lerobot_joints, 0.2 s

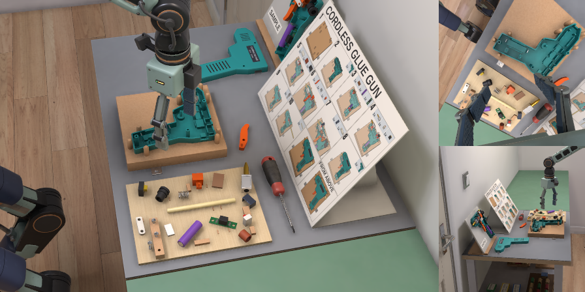R joints 22 21 8 102 -3 57 28, 485 -128 955, 1 0 -100, 65 76 1, 98. Torso joints 294. Base. Camera 338 -1027 1880, 17 66 -73, 97 -23 3
{"j1.pos": 22.3, "j2.pos": 20.5, "j3.pos": 8.0, "j4.pos": 102.1, "j5.pos": -3.0, "j6.pos": 57.1, "j7.pos": 27.6, "grip.pos": 71, "t1.pos": 293.5, "forward.pos": 0.0, "left.pos": 0.0, "turn_left.pos": 0.0}

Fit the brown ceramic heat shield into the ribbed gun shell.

{"j1.pos": 30.6, "j2.pos": 19.4, "j3.pos": 10.2, "j4.pos": 102.4, "j5.pos": -3.7, "j6.pos": 58.5, "j7.pos": 0.4, "grip.pos": 96, "t1.pos": 293.5, "forward.pos": 0.1, "left.pos": 0.1, "turn_left.pos": 0.0}
